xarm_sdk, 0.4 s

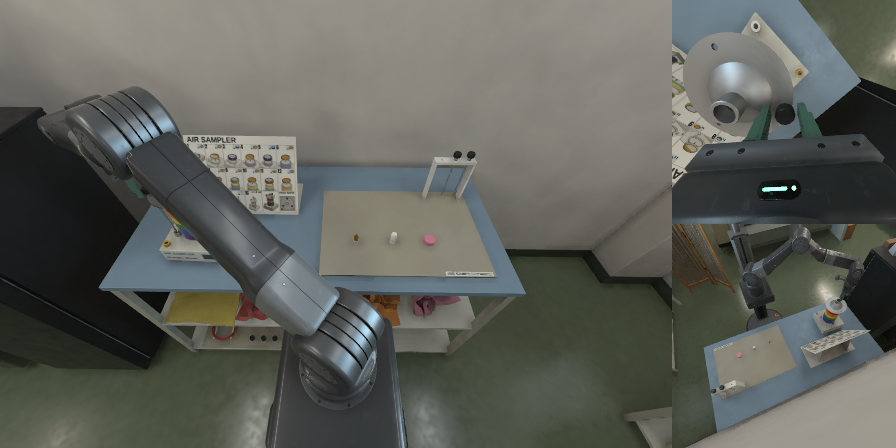R 488 562 1040, 0 0 -100, -73 68 0, 38. Base. Head 1 49. Camera -91 5 1571, 65 1 -76, 2 -100 0
arm.set_servo_cartesian([488.3, 562.3, 1039.7, 179.8, 0.0, -133.1])
arm.set_gripper_position(292)
base.move(0.0, 0.0, 0.0)
head.move(1.0, 49.2)

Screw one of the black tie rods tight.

arm.set_servo_cartesian([488.4, 562.3, 1039.6, 179.8, -0.1, -175.6])
arm.set_gripper_position(184)
head.move(0.9, 49.2)
